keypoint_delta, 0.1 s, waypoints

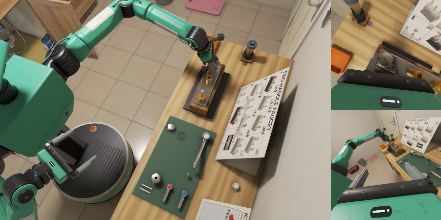R -337 757 248, 61 35 71, 68 23 -69, 110. L 179 1010 752, 50 86 -6, -12 0 -99, 46. Base. Camera 1937, -7 90 44, 100 7 0

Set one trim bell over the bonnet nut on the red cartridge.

R500500500500500499500500499 L500500500496502480503501520 B499499500
